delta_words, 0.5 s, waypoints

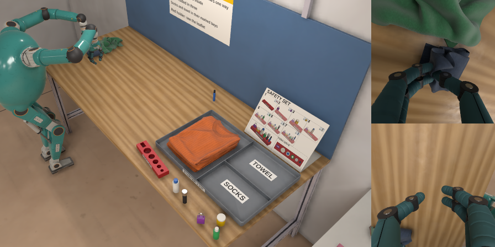R -621 1310 2073, -1 100 1, -67 0 -75, 30, tips 0 -24 146, 12 23 147, -12 23 147. L -766 1431 2460, 15 98 -13, 82 -19 -54, 0, tips 0 7 143, 12 -8 146, -12 -6 145. Base. Camera 1488, -1 68 74, 100 1 0

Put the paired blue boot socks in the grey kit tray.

R right 1 away 1 tipaway 0 close 1t500500500i500500500m500500500 L left 2 down 1 away 3t500499499i500502499m500499500 B500500500
